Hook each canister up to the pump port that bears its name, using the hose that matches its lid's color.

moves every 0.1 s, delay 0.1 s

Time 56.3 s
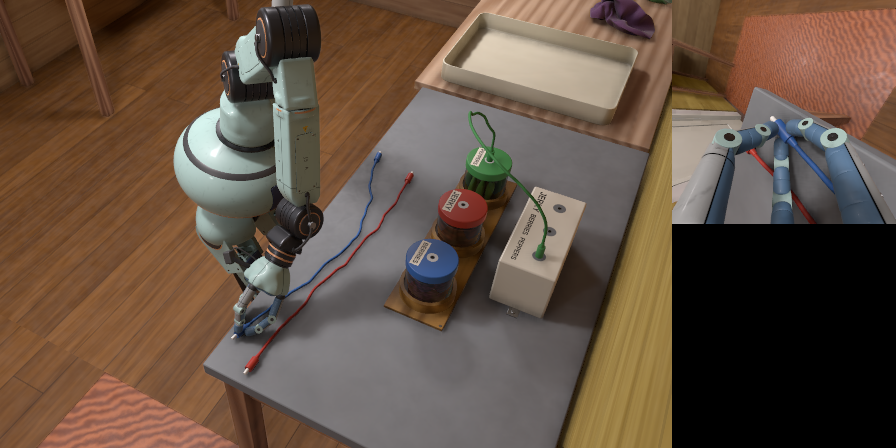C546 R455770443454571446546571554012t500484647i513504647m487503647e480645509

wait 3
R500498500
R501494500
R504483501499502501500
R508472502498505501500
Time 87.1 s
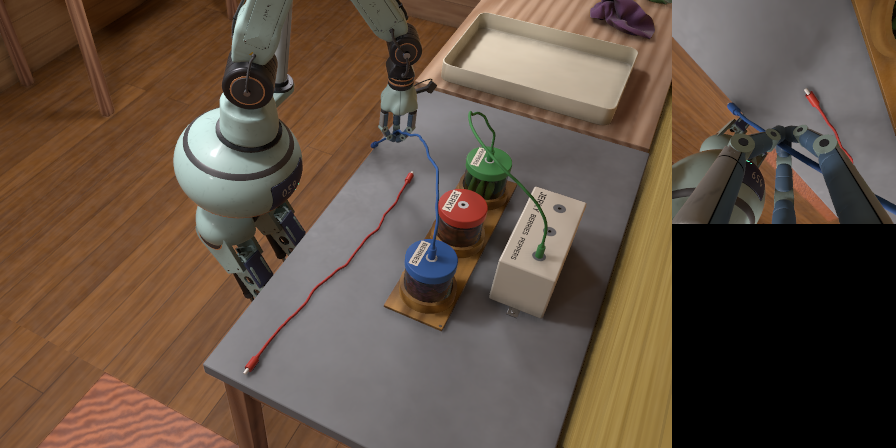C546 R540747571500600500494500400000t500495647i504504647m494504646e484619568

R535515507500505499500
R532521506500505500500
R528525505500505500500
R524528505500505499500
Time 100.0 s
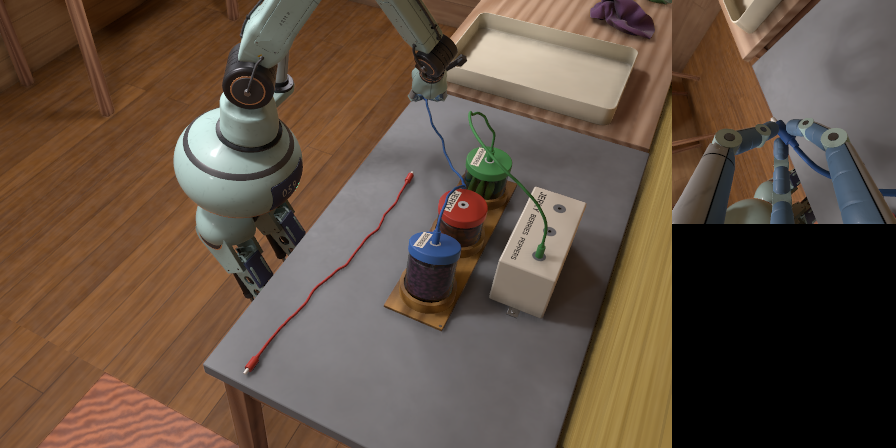C546 R560739607505582557499557418012t500484647i514504647m488503647e497625568

R493448481490499499500
R492449479490499499500
R492450476489499499500
R492453474489499500500
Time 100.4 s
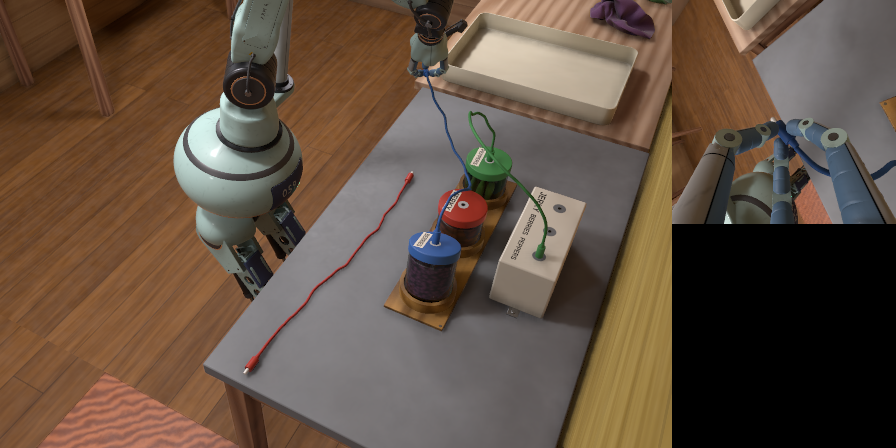C546 R556716599506590543501543410012t500484647i514504647m488503647e477617568

R493454471489499500500
R493455468490499500500
R494457465490498500500
R495459463489498499500
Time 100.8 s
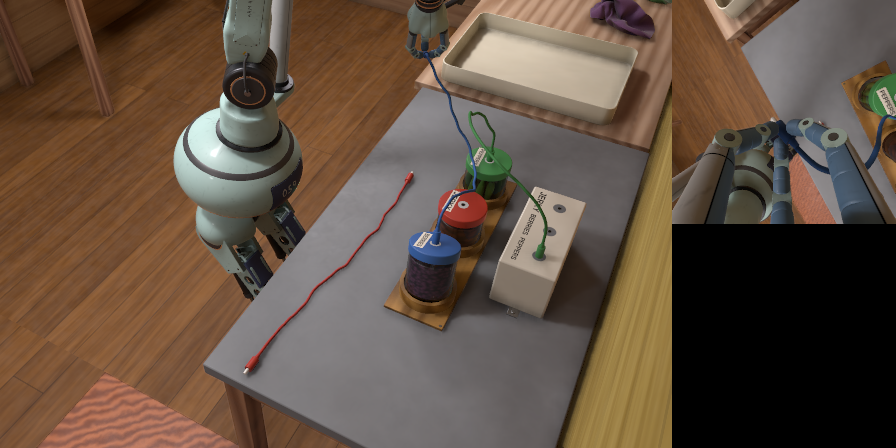C546 R553696586507595529503529404012t500484647i514504647m488503647e464614568

R496461461489499499500
R498465459489499500500
R501468456489499500500
R504471454489499500500
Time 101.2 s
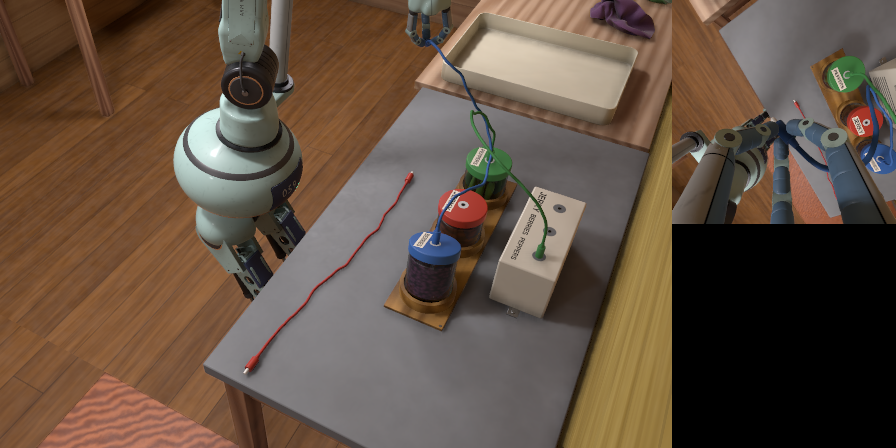C546 R551677566509599511505511401012t500484647i514504647m488503647e459614569

R507475453489498500500
R511478451489498500500
R515483450489499500500
R518488450489499500500
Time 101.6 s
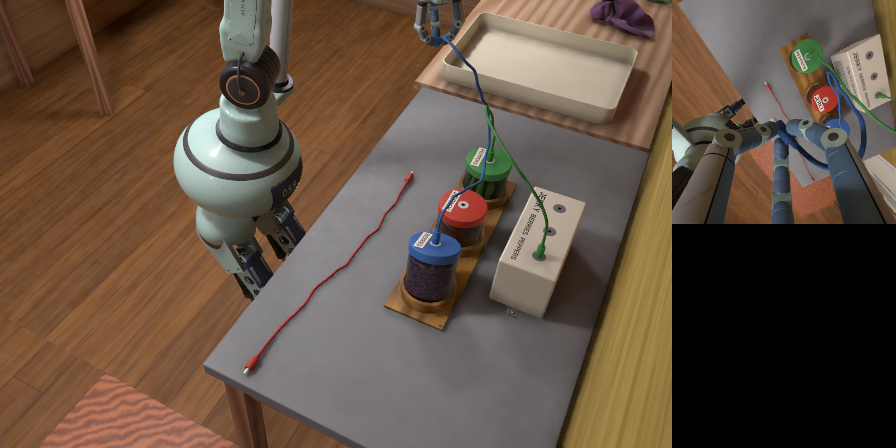C546 R553667547510600498507497400012t500484647i514504647m488503647e463614568

R523494451489498500500
R527500453489498500500
R531506455489499500500
R534511457489499500500
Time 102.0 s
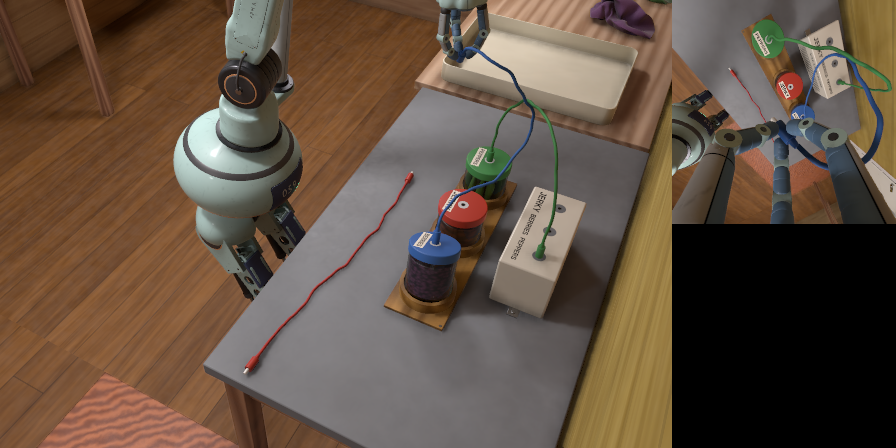C546 R563663525510598482508481402012t500484647i514504647m488503647e475617564

R536517460489498499500
R537522464489498499500
R538527467488499500500
R540532470488499500500
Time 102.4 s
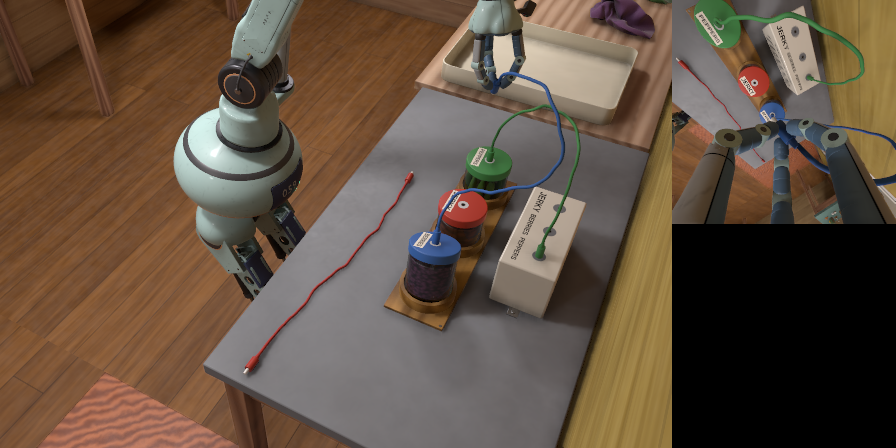C546 R577669508511594467509466406012t500484647i514504647m488503647e490623558

R540536475489498499500
R538540478489498499500
R534543482489498500500
R533547485489498500500
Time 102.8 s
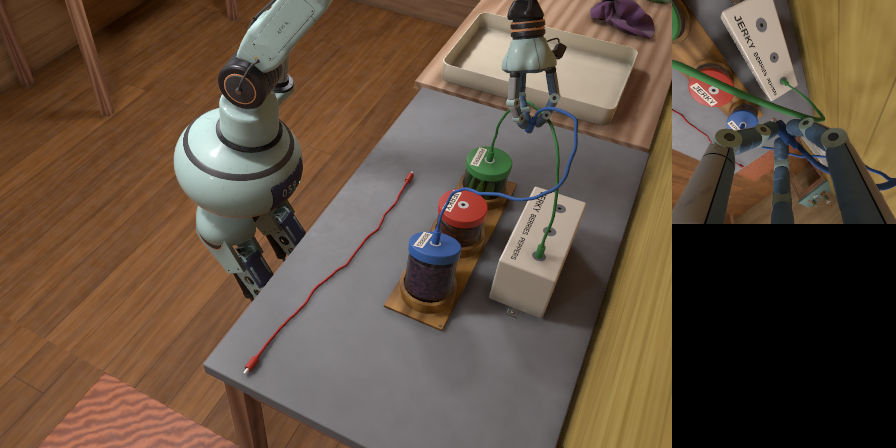C546 R593683495511587452510451413012t500484647i514504647m488503647e504632554

R530549488490498500500
R527551491490498500500
R521550493490498500500
R516547495491499500500
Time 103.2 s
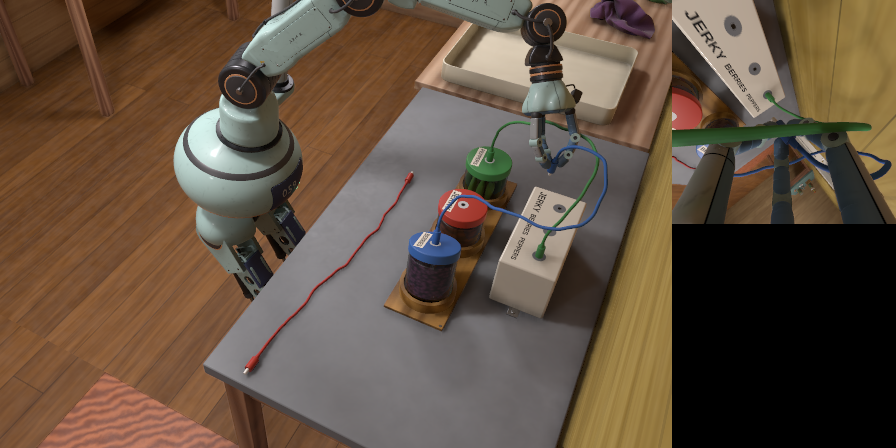C546 R606702489512579440511438422012t500484647i514504647m488503647e516643552

R512543498493499500500
R509538499494499500500
R506535499494499500500
R504532499496499500500
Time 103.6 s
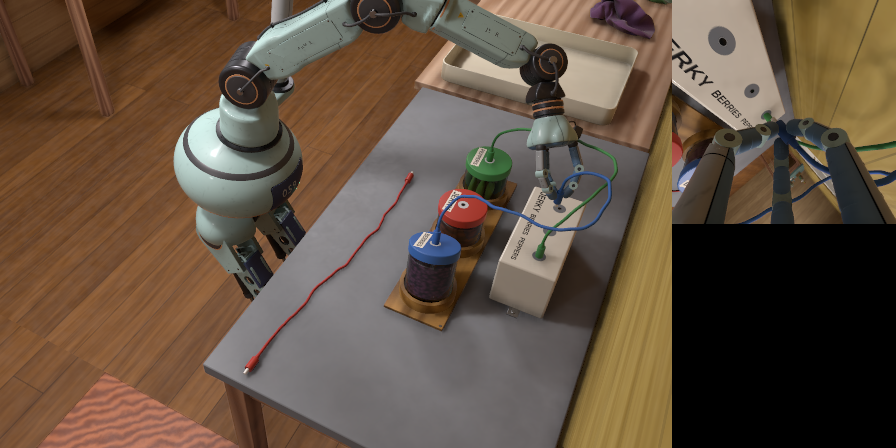C546 R612722487512570430512429431012t500484647i514504647m488503647e525653552

R502524500498499500500
R501515500
R500508500
R500502500
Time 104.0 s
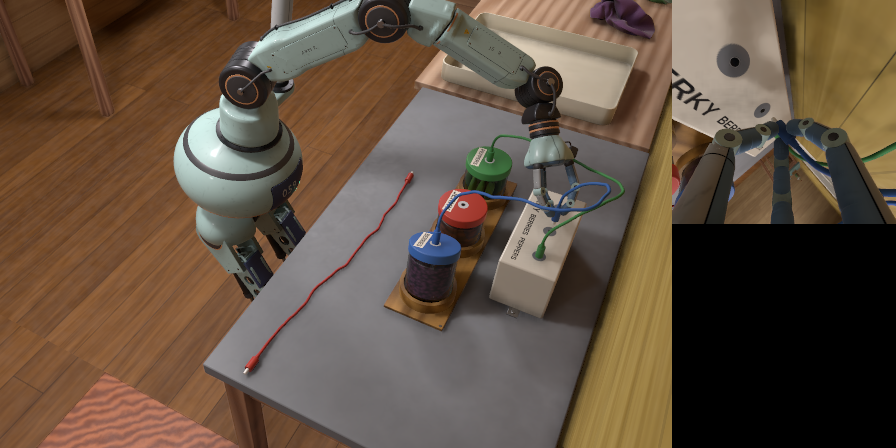C546 R613730487513568428513427433012t500484647i514504647m488503647e527655552

hold
hold
hold
hold
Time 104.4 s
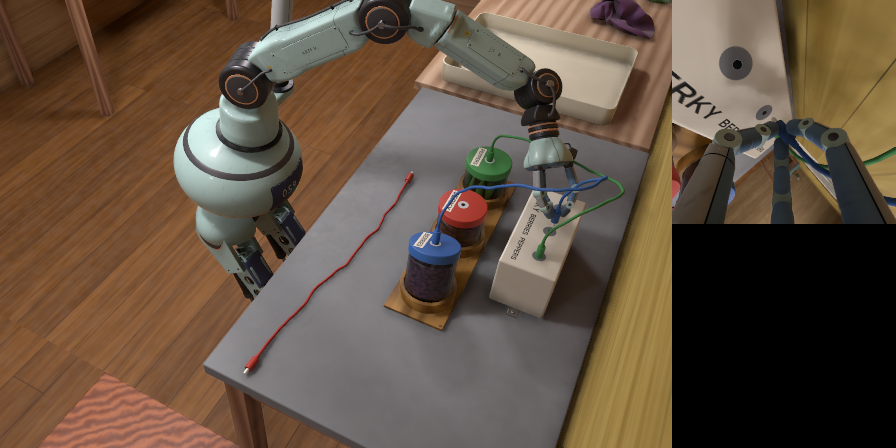C546 R613731487513568428513427433012t500484647i514504647m488503647e527656552

hold
hold
hold
hold
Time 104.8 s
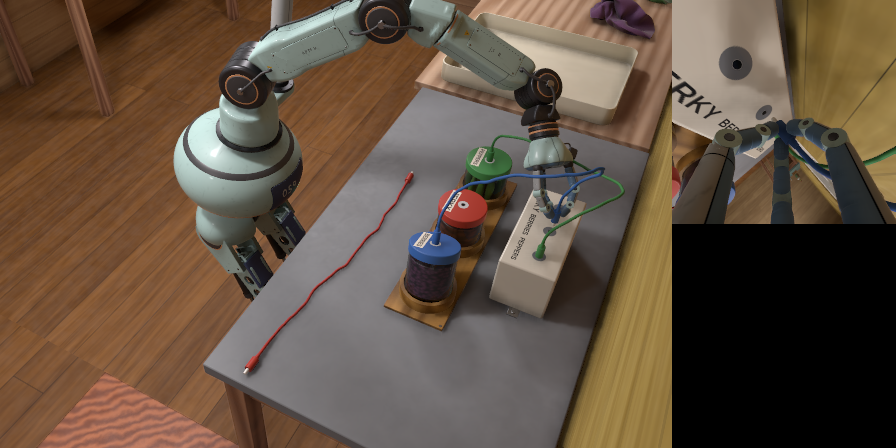C546 R613731487513568428513427433012t500484647i514504647m488503647e527656552

hold
hold
hold
hold
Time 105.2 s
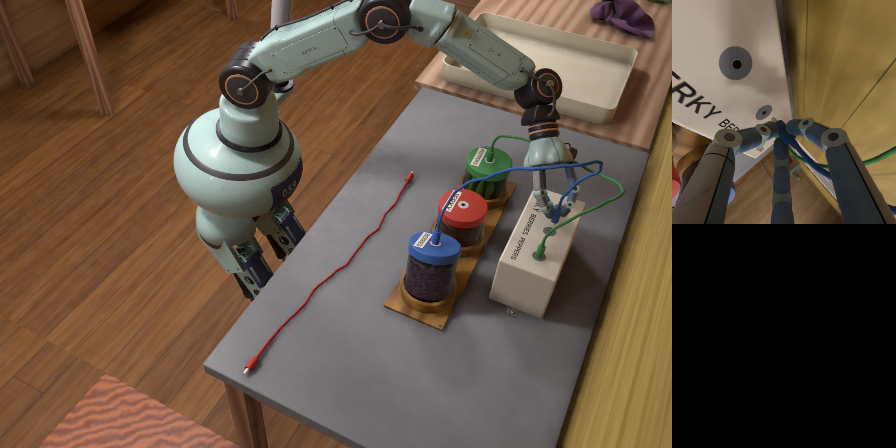C546 R613731487513568428513427433012t500484647i514504647m488503647e527656552

hold
hold
hold
hold
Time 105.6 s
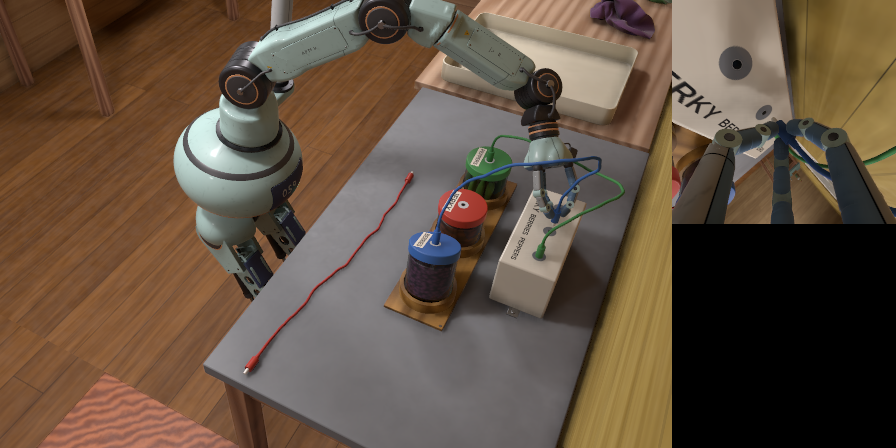C546 R613731487513568428513427433012t500484647i514504647m488503647e527656552

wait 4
R498505499503500500500
R497509497505500500500
R497510497504500500500
R499509500
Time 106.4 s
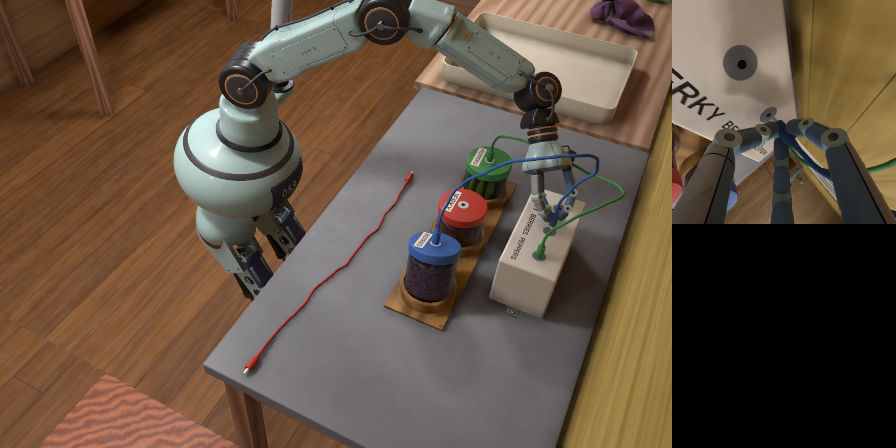C546 R612733486513571431513430430012t500484647i514504647m488503647e527656551

R500508501
R500507501
hold
R500503500
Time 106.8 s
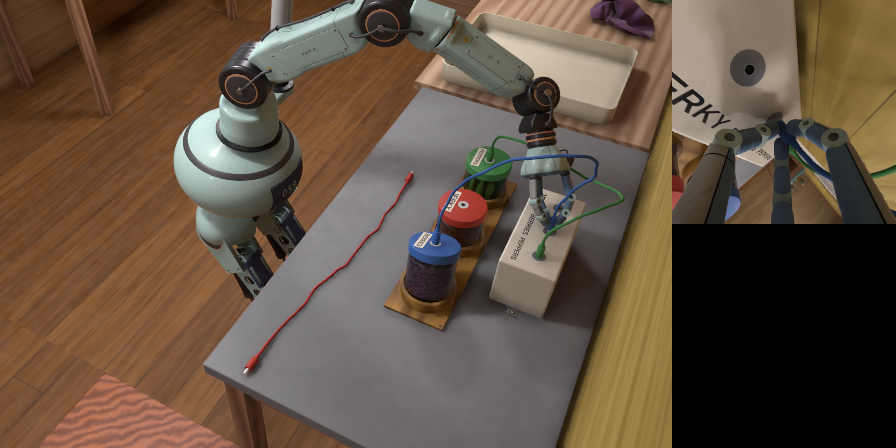C546 R612736486513572431512430429012t500485647i514504647m488503647e527657550

hold
Rt500499500
hold
hold
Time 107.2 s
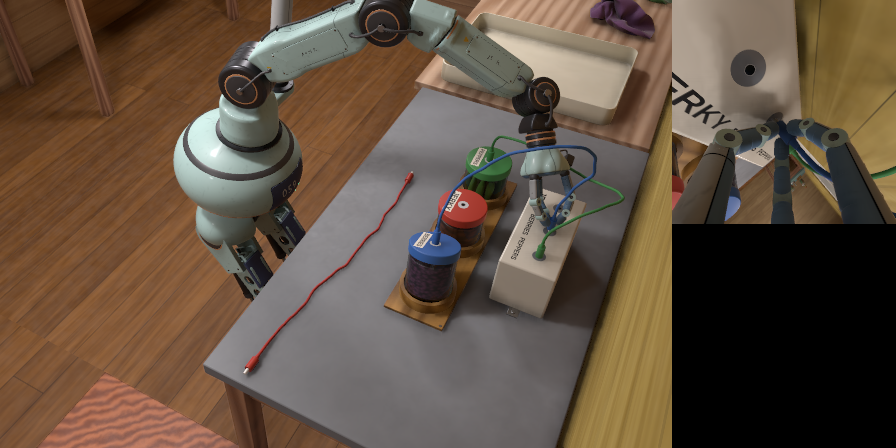C546 R612736486513572431512430429012t500484647i514504647m488504647e527657550

hold
Rt500501500
hold
hold
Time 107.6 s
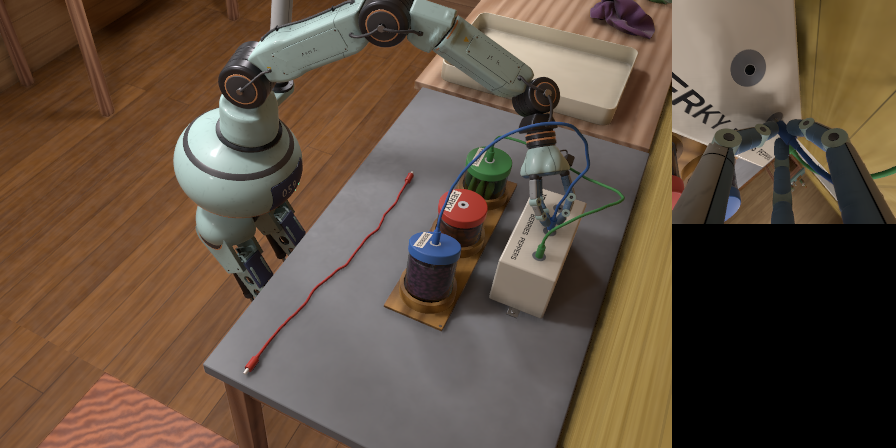C546 R612736486513572431512430429012t500484647i514504647m488504647e527657550

hold
hold
hold
hold
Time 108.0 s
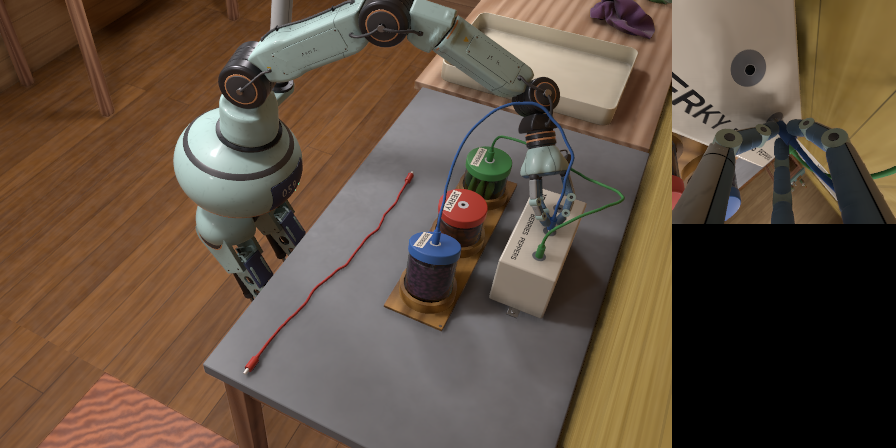C546 R612736486513572431512430429012t500485647i514504647m488504647e527657550

hold
hold
hold
hold
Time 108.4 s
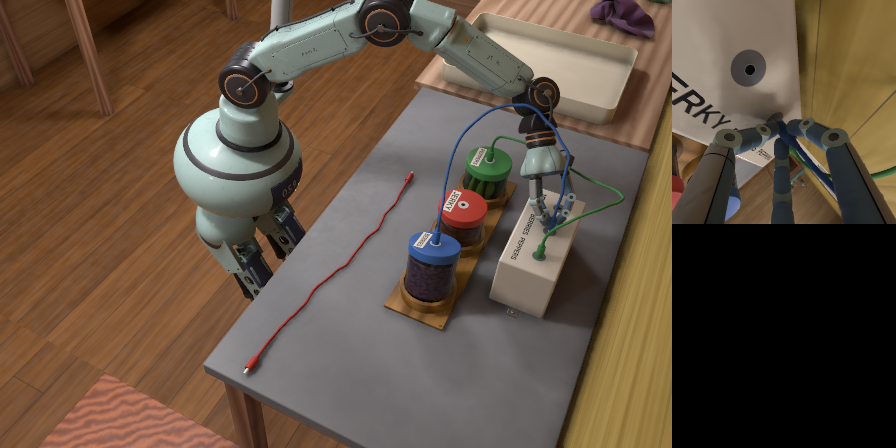C546 R612736486513572431512430429012t500485647i514504647m488503647e527657550

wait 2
R500500500
R500497500501500501500
R500496498502500500500
R499497497503500499500
R499501498
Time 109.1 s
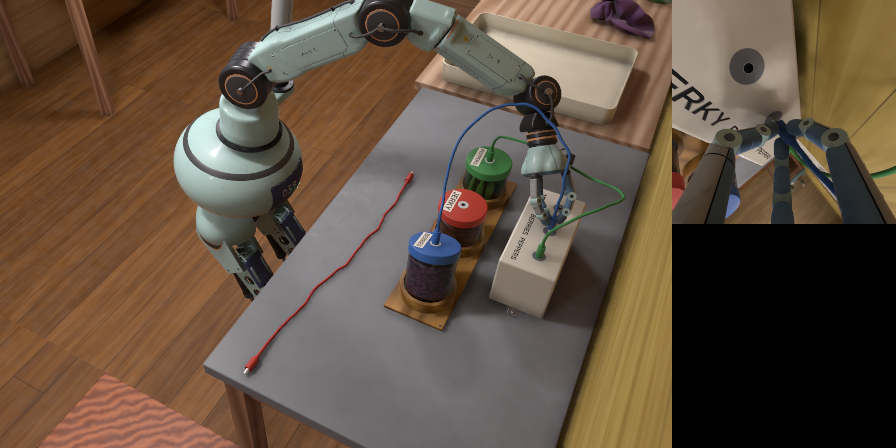C546 R612735486513573433513431428012t500485647i514504647m488503647e527656550

R500503499501500500500
R500506500
R500508500
hold
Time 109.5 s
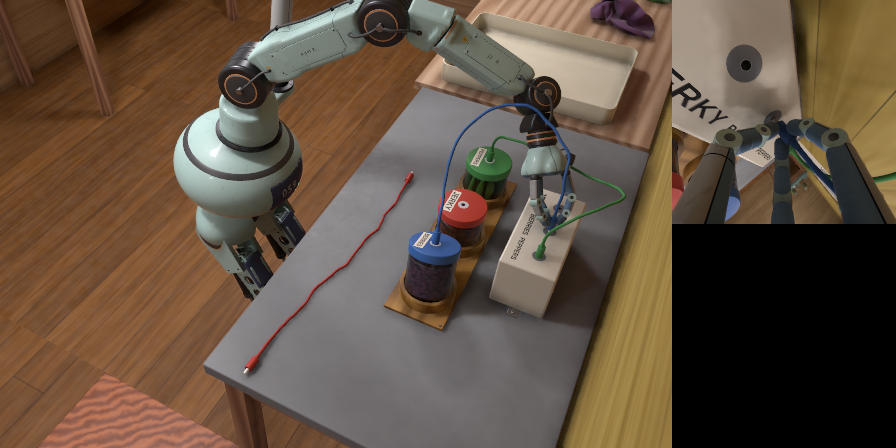C546 R612735486513574434512433427012t500485647i514505647m488504647e527656549

hold
hold
R500502499
R500498500
R500498501
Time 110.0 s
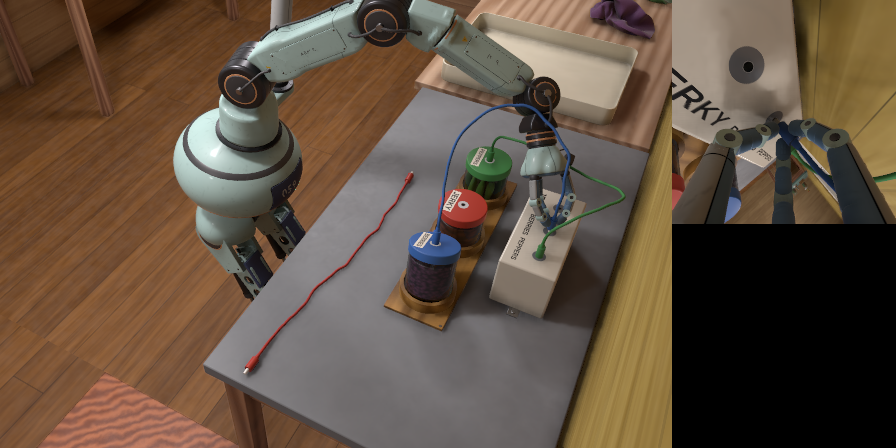C546 R612735486513574434512433427013t500485647i514506647m488505647e526656550

R500499502500500499500
R500501502
R500503501
R500505500
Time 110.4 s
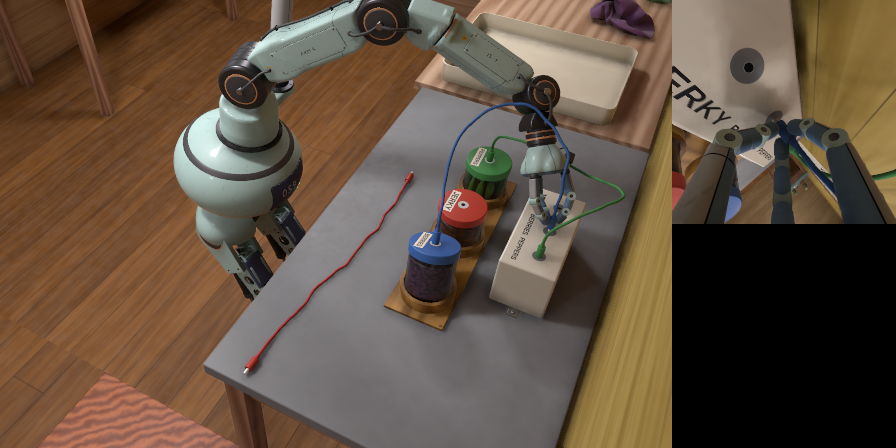C546 R612735487514574434512433427012t500485647i514505647m488503646e526655550

R500506500
R500506500
hold
hold
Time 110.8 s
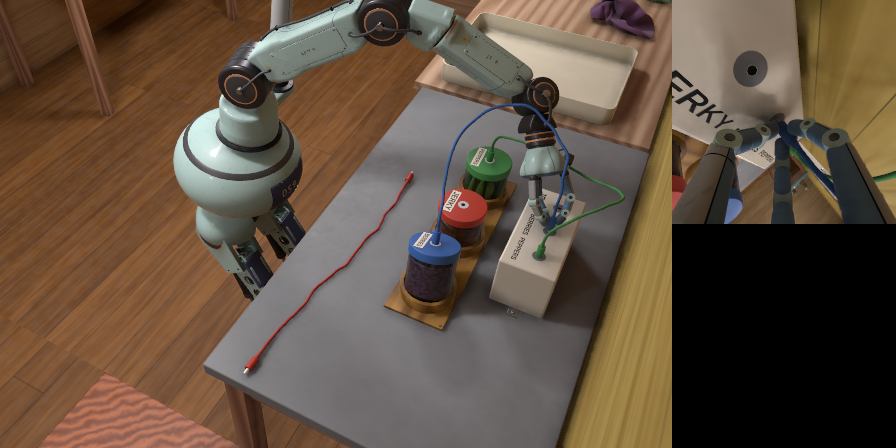C546 R612736487514574434512432427012t500485647i514505647m488504646e527656550

R500504498507500502500
R500502497514501504500
R500502497517501504500
R500503498518500504500
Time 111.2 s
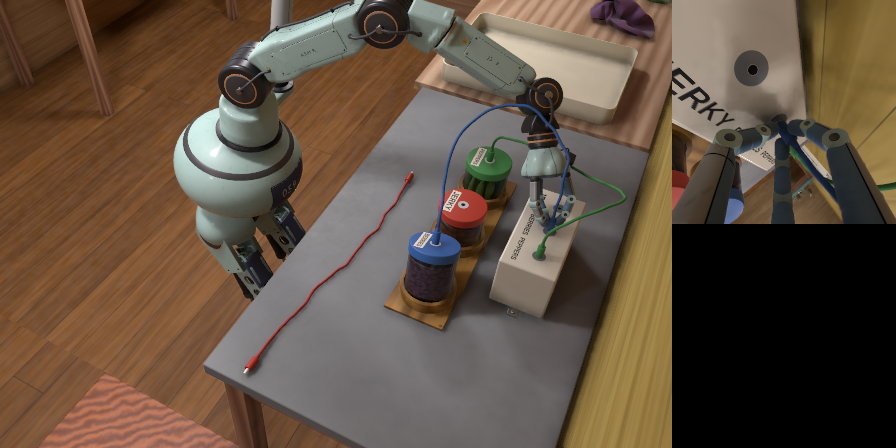C546 R612737487512580441513440421012t500485647i514505647m488504646e527657548

R500504498518500504500
R501505498517500504500
R501506499511500502500
hold
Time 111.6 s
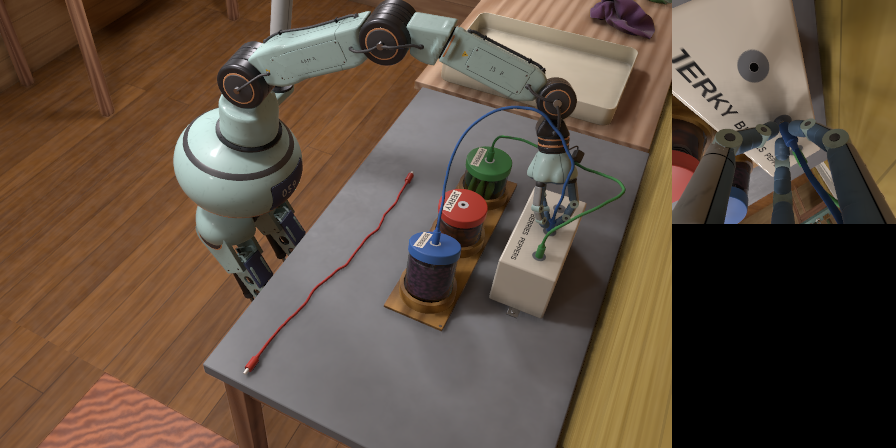C546 R612737486507592463515462409013t500485647i514506647m488504646e528664542

R499506501
R499505500
hold
R500505500
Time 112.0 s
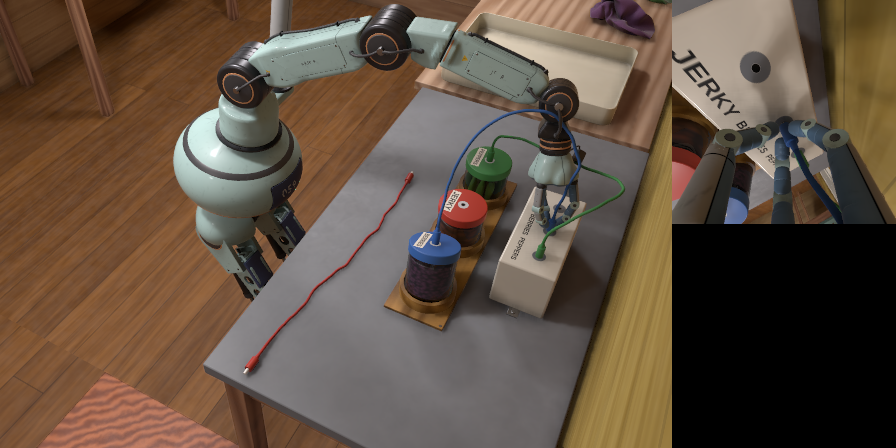C546 R612737487508594466516465408012t500485647i514507647m489504646e528664541

hold
hold
R500501498504499499500i493498497m507498497
R500497496507499496500i499500500m501500500
R500492494510498493500t500498500i502501500m498502500
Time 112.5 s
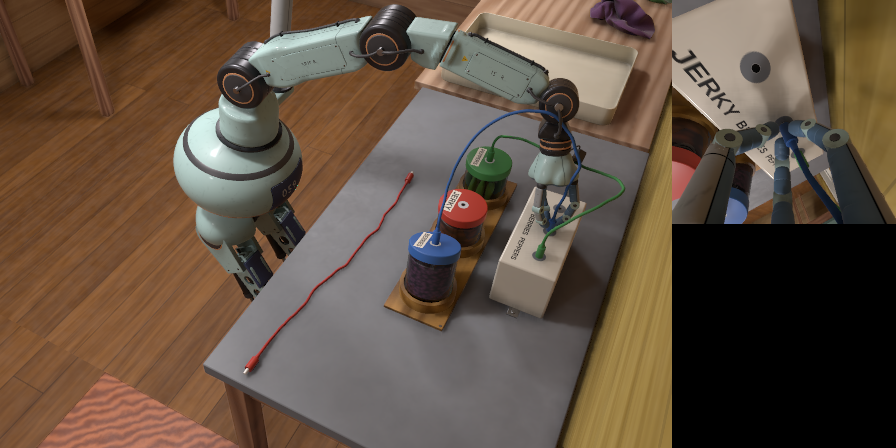C546 R612737487508594468516467407013t500485647i514506647m488503646e528664540

R500488494512498491500t500495500i503503500m497503500
R499488495511498492500t500494500i504504499m494506500
R499493496509499494500t500496500m495506500
R500497498505499497500i501502499
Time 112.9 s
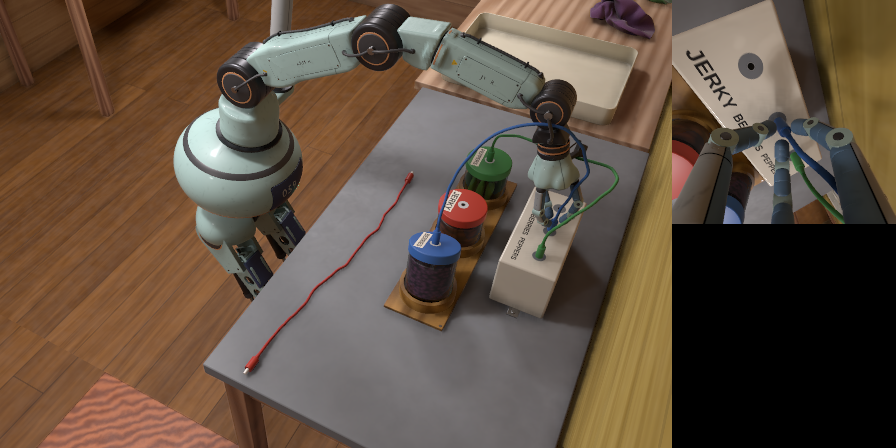C546 R612732485521597484515481403023t500480647i518509647m484507647e523661535

Rm499502500
hold
hold
hold
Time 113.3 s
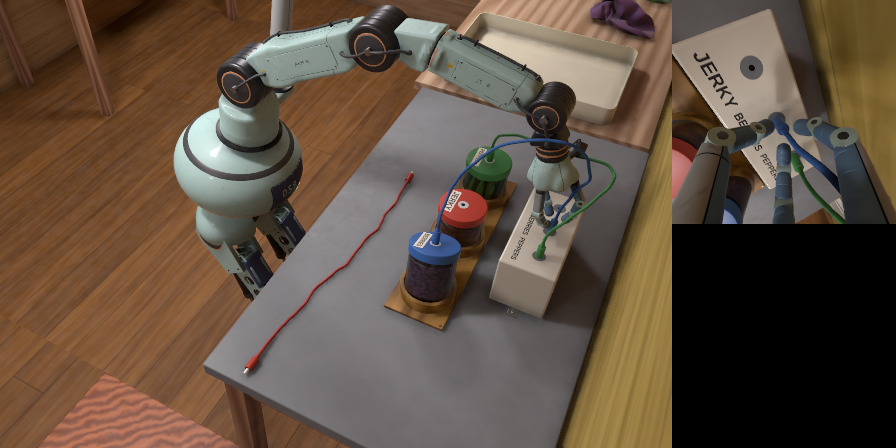C546 R613732484522597487516483403026t500479647i519510646m482510647e523661534

hold
hold
R502500500t500505500i496498500m504498500
R503500500
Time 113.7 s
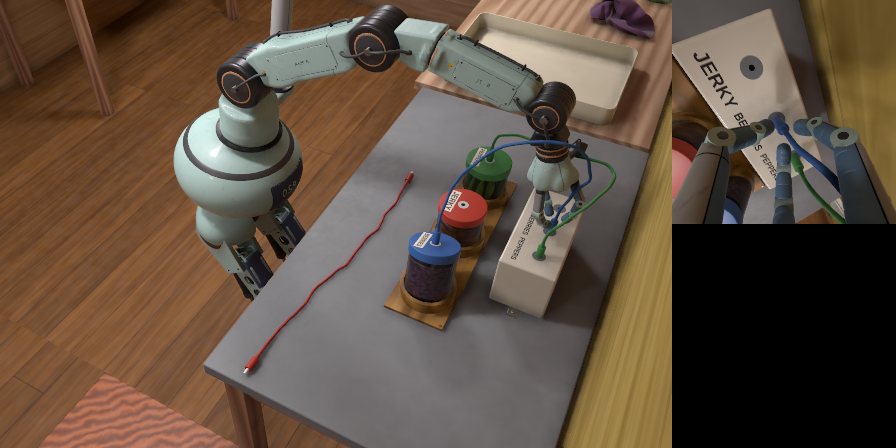C546 R613732484522597487516483403026t500479647i518510646m482510647e523661534

Rt500505500i496498500m504498500
Rt500505500i496498500m504498500
Rt500505500i496498500m504498500
Rt500505500i496498500m505497500
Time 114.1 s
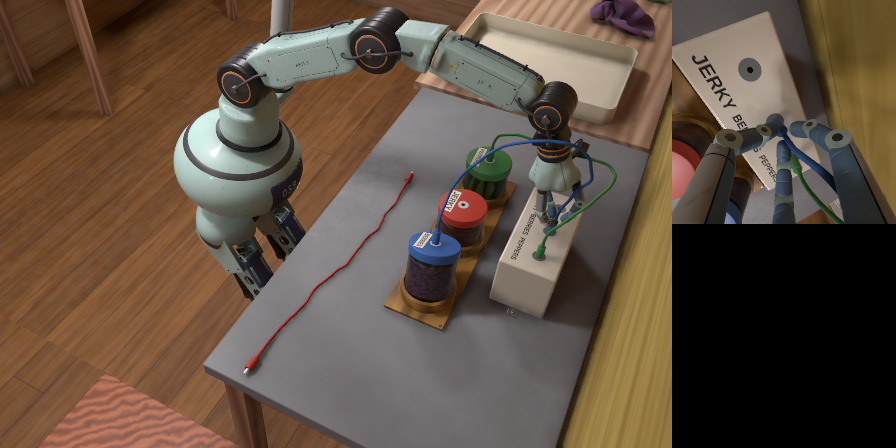C546 R613732484522597487516483403014t500486647i514508646m487508647e524662534

Rt500505500i496498500m505497500
Rt500500499i496498500m505497500
Ri496497500m501499500
Rt500508497i492495496m508495495
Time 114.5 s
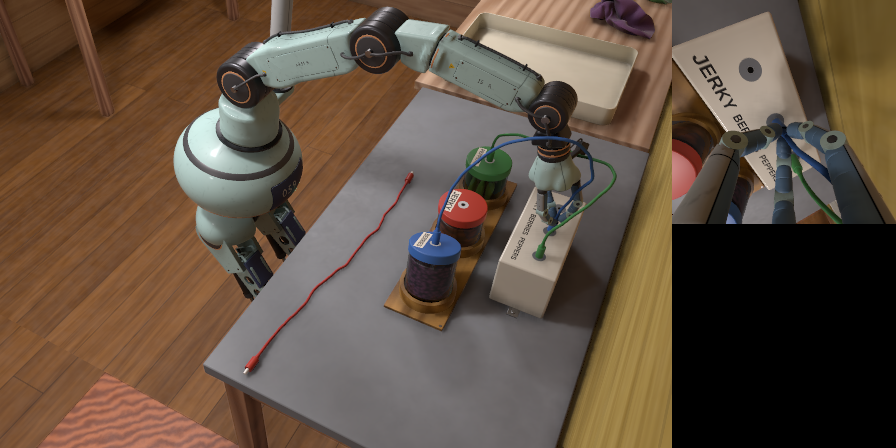C546 R613731484522597487516483403007t500488646i511506647m490505648e524662534

Rt500519491i480489485m521488485
Rt500526484i470483474m531483473
Rt500527481i468481470m534481469
Rt500526482
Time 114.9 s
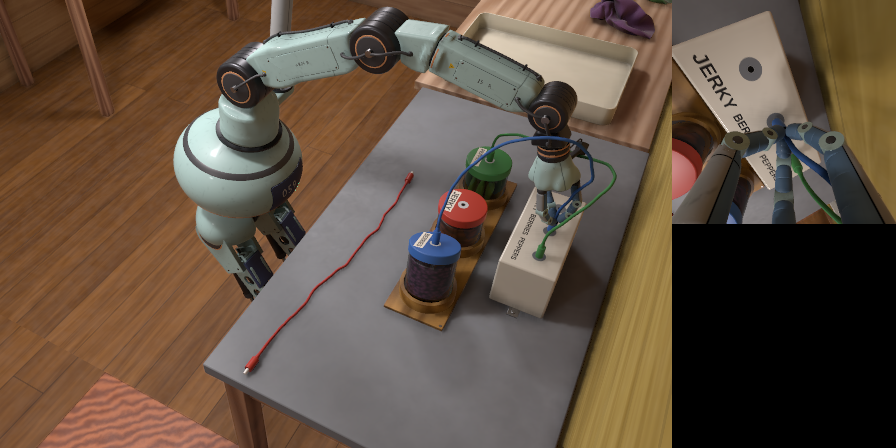C546 R613732484522597487516483403003t500493646i509506647m491505647e524662534

hold
hold
hold
hold
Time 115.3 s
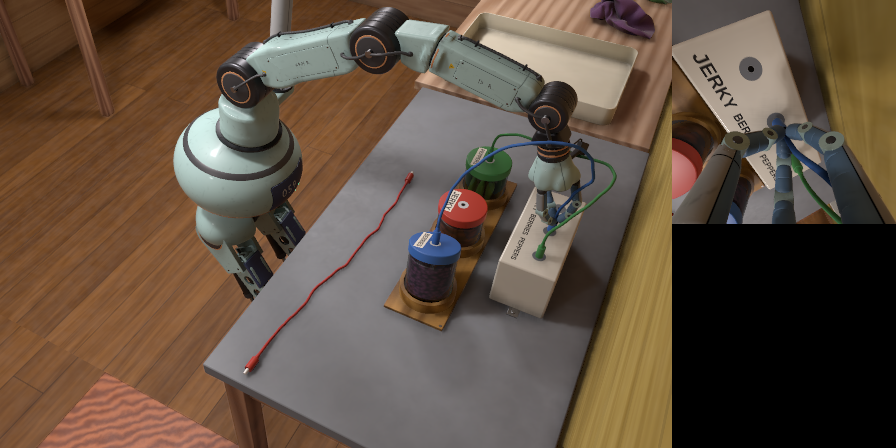C546 R613732484522597487516483403003t500493646i509506647m491505647e524662534

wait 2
R501500501
R500501502
R500504501
R501508501
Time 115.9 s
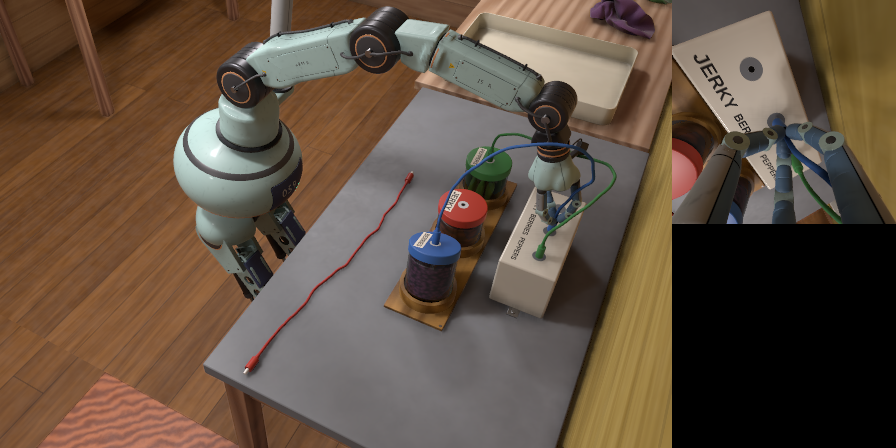C546 R613732485522597487516483403003t500493645i509506647m491505647e523662534

R502512500
R503515500
R503517500
R503515499
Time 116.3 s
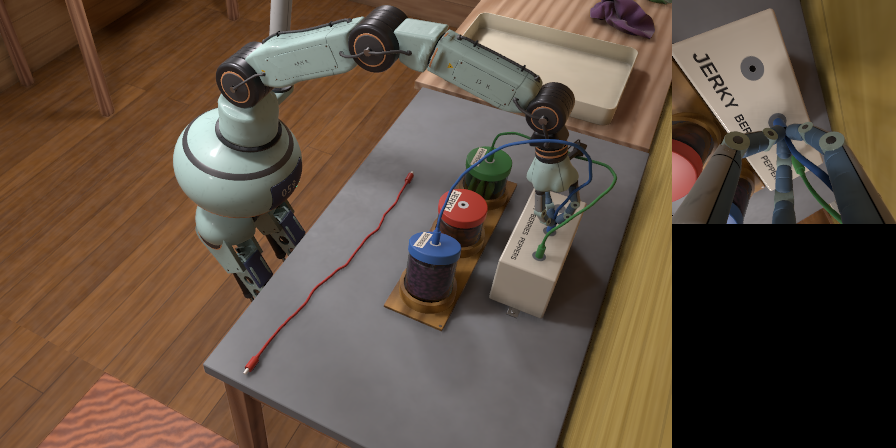C546 R613733485522597487516483403003t500493645i509506646m491505647e524662534

R503509499
R503503499
R502502500
R502502500
